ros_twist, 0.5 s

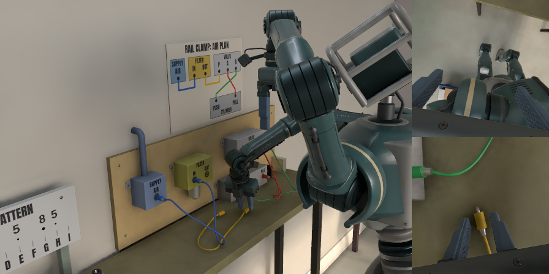R 524 -122 29, 6 -34 -94, -99 -17 0, 31. L 200 208 456, 0 0 -100, 0 -100 0, 110. Base. Camera -281 1034 677, 62 -73 -27, -77 -64 -3

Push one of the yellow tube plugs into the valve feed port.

right_twist: {linear: {x: 0.001, y: -0.002, z: -0.027}, angular: {x: 0.00, y: 0.00, z: 0.00}}
right_gripper: {position: 0.031}
left_twist: {linear: {x: 0.000, y: 0.000, z: 0.000}, angular: {x: 0.00, y: 0.00, z: 0.00}}
left_gripper: {position: 0.110}
cmd_vel: {linear: {x: 0.000, y: 0.000}, angular: {z: 0.000}}
